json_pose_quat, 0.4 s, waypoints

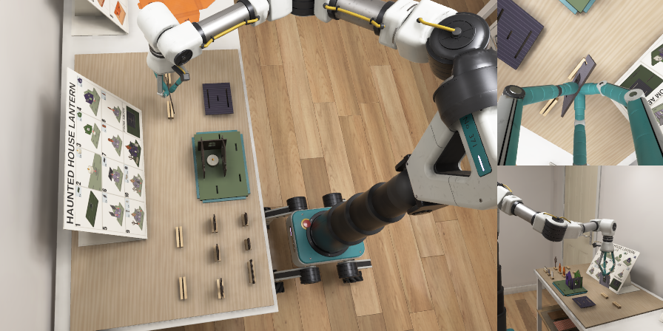R 605 -406 154, 0 -1 -100, 99 14 0, 0, tips 0 -9 198, 3 2 200, -5 2 199. Base. Camera 573 191 1174, -16 -31 -94, -98 13 12
{"arm": {"position": [0.605, -0.406, 0.154], "rotation": [0.003, 0.654, 0.756, -0.001], "gripper": 0.000, "thumb": [0.000, -0.009, 0.198], "index": [0.003, 0.002, 0.200], "middle": [-0.005, 0.002, 0.199]}, "base": [0.000, 0.000, 0.000]}

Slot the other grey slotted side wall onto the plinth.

{"arm": {"position": [0.560, -0.319, 0.214], "rotation": [-0.002, 0.421, 0.907, -0.003], "gripper": 0.010, "thumb": [0.000, 0.003, 0.193], "index": [-0.015, -0.009, 0.190], "middle": [0.012, -0.007, 0.191]}, "base": [0.000, 0.001, 0.000]}
